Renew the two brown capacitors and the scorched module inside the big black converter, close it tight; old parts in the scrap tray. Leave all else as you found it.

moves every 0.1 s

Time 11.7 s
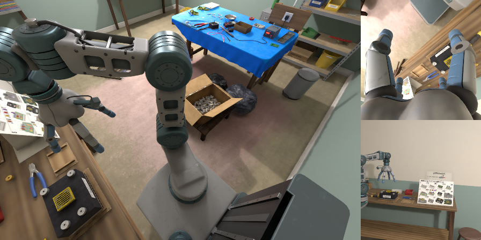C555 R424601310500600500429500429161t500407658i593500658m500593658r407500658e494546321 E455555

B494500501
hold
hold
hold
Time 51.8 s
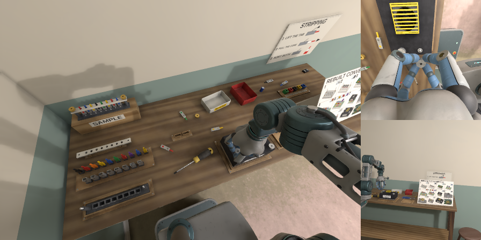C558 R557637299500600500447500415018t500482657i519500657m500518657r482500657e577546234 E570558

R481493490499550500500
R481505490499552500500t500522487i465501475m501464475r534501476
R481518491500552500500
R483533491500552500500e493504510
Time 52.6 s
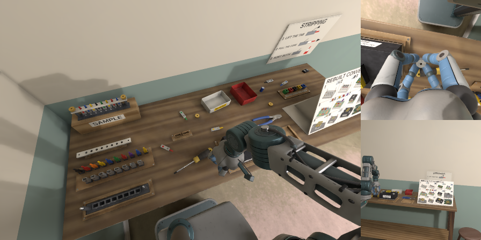C558 R544657292501600500406501534018t500482657i519500657m500518657r482500657e571549241 E570558

R497534498500512501500
R500524498
R501516500501501500500
R500509500
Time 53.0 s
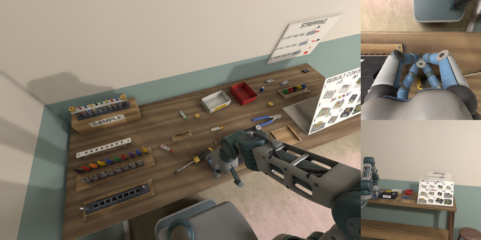C558 R544668292500600499410500544018t500482657i519500657m500518657r482500657e567552247 E570558

R499505500500500500500
Ri465501475m501465475r534501475
Ri465501475m501465475r534501475
Ri465501475m501465475r534501475
Rt500522488i465501475m501465476r534501476
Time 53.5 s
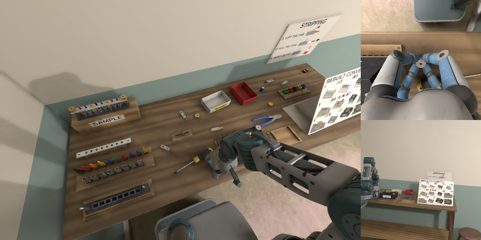C558 R543669292500600500410500544018t500482657i518500657m500518657r482500657e567552247 E570558

Ri465501475m501465476r534501476
Rt500512495i481501490m501481490r519501490
R500501500t500500499i499500500m500501500r500500499
R500498500t500498500i502500500m500502500r498500500
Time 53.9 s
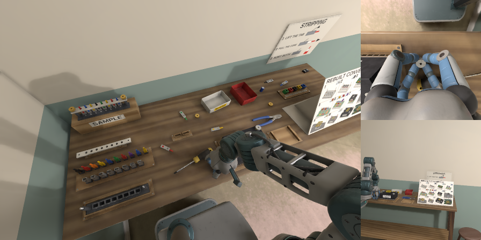C558 R543669292500600500410500544021t500480657i520500658m500519657r480500657e567552247 E570558

R500494499t500496500i504500500m500504500r496500500
R500485499500501500500t500493500i507500500m500507500r493500500
R500474500500503500500t500493500i507500500m500508500r493500500
R501462500500507500500t500496500i505500500m500505500
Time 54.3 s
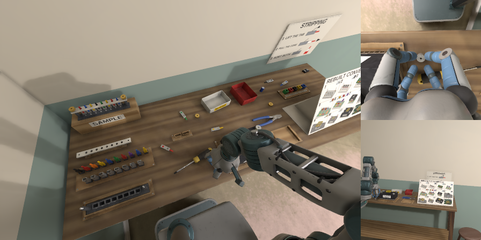C558 R543663292500600500411500546033t500474657i526500658m500525658r475500657e569550244 E570558

R501451500500512500500i502500500
R502448502500519500500
R506453505499527500500
R511465510499536500500
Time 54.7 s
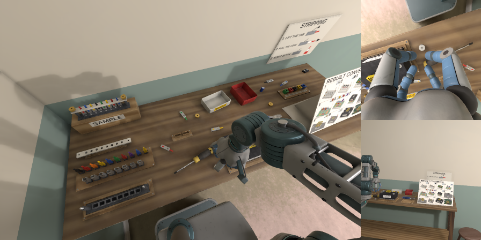C558 R545641293500600500430500572036t500473657i528500658m500527657r472500657e574547234 E570558

R517479515499544500500
R522491518500550500500
R525497520500553500500
R526499521500554500500
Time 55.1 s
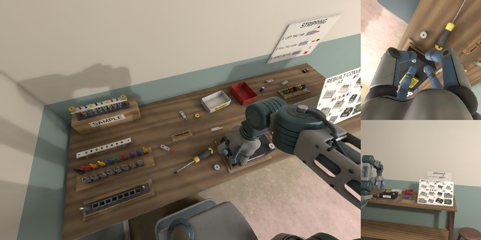C558 R554637301499600500495500600036t500473657i528500658m500527657r472500657e576547236 E570558

R526500521500554500500
R526501521500555499500
R526500521500555499500
R526500521500555500500
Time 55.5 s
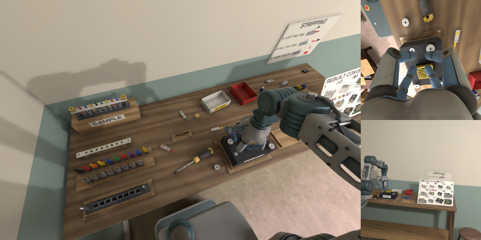C558 R565637309500600499568500574036t500473657i528500658m500527657r472500657e577548242 E570558

R526500521501554500500
R526500521501554500500
R526500521501555499500e506508516
R526500521500555499500
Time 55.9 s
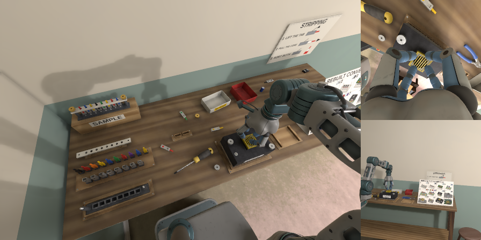C558 R576637318500600500600500503036t500473657i528500658m500527657r472500657e579550249 E570558

R526500521500555500500
R526500521501554500500
R526500521501554499500
R524502519501552499500
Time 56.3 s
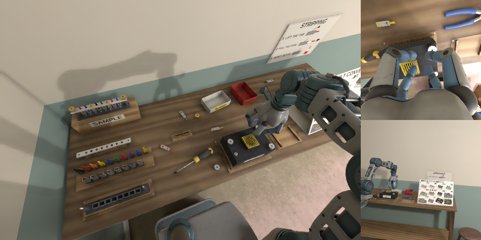C558 R587637327500600500573500432036t500473657i528500658m500527657r472500657e582554257 E570558

R521506518500547500500
R516512513500536500500
R511517508501524500500
R505518504501513499500
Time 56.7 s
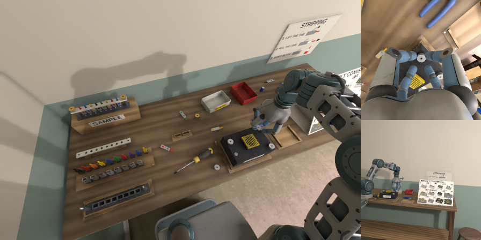C558 R593643332500600500535500406036t500473657i528500658m500527657r472500657e584557263 E570558

R502515501
R500511500
R500507500
R500503500
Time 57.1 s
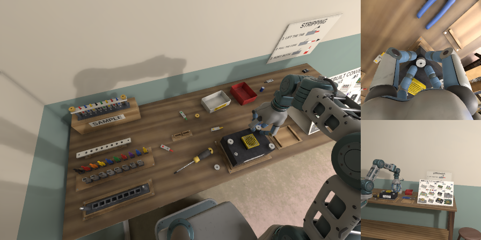C558 R593647332500600500533500406036t500473657i528500658m500527657r472500657e584558265 E570558

hold
hold
hold
R500500500500502500500t500504500i494500500m500495500r505500500
R500501500500504500500
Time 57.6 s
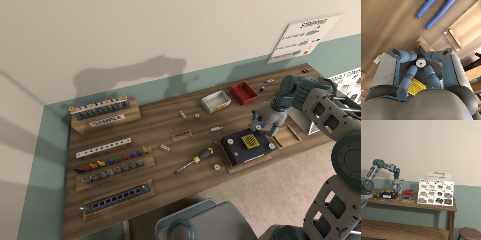C558 R593647332500600500531500405032t500474657i525500658m500525657r474500657e584558265 E570558

Rt500504500m500495500r505500500
Rt500505500i494500500m500495500r505500500
Ri494500500m500495500r505500500
R500500500500496500500t500505500i494500500m500495500r505500500
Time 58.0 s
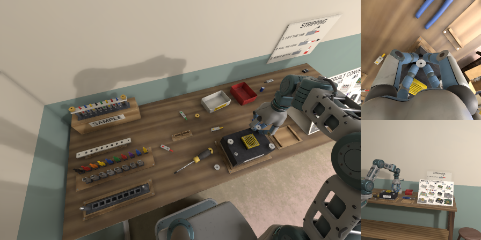C558 R593647332500600500530500405023t500479658i520500659m500521658r479500658e584558265 E570558

R500501500500476500500t500501499i497500498m500498499r501500499
R500501500500455500500t500509495i484500491m500485492r514500492
R500501500500443500500t500517490i471500482m500473483r527500483
R500500500500440500500t500523486i464500474m500465476r535500476e504505497
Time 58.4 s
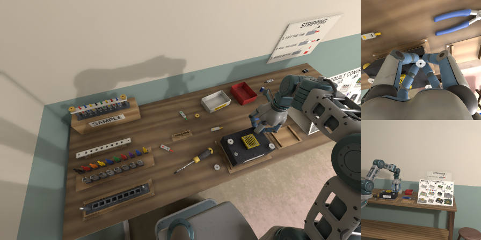C558 R593647332501600500581499441019t500480657i519500657m500517656r481500656e584558265 E570558

R500500500500440501500t500522487i464500475m500467477r534500477
R498500500500439501500m500471480r533500478
R496500501500439500500t500526486i467500478m500476484r532500479
R496500500500439500500i467499478r532499479
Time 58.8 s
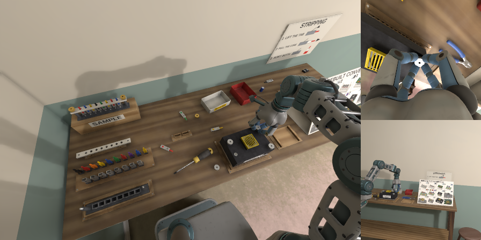C558 R594647332500600501598500522018t500478657i517500657m500515655r481500656e585560264 E570558

R497500499499439500500
R497500498499439500500i467499477m500475483r532499479
R497500498499440500500i467498477r532498479
R498500497500440500500i467498477r532498478
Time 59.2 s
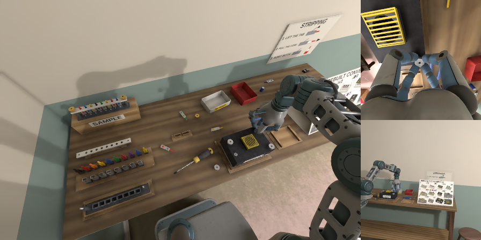C558 R593647333500600500546500589018t500478657i517500657m500515655r481500656e586561264 E570558

R499500498500440500500i467498478r532498479
R500500497500441500500i467497478m500475484r532497479
R500500498499441500500t500526486i467497477r532497479e502505498
R501500498499441499500i467497477r532497479
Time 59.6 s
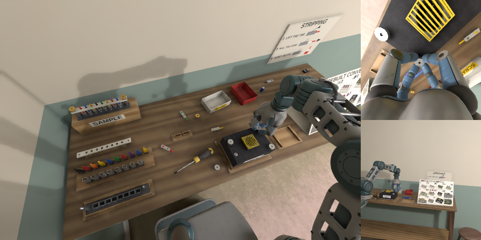C558 R593647332500600500474500596018t500478657i517500657m500515655r481500656e586562263 E570558

R501500498500441500500i467497477r532497478
R502500498500441500500i467496477r532496478
R503500499500441500500t500526485i467496477r532496478
R503500499500441500500i467496477r532496478
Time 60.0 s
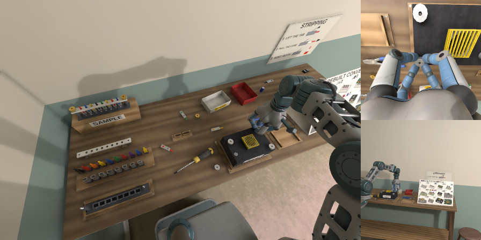C558 R593647332500600499410500543018t500478657i517500657m500515655r482500656e587563263 E570558

R503500500500441500500i467496477m500476485r532496478
R503500500501440500500i467496477r532495478
R503500501501441500500i467495476r532495478
R503500502501441500500i466495476r532495478e502505499
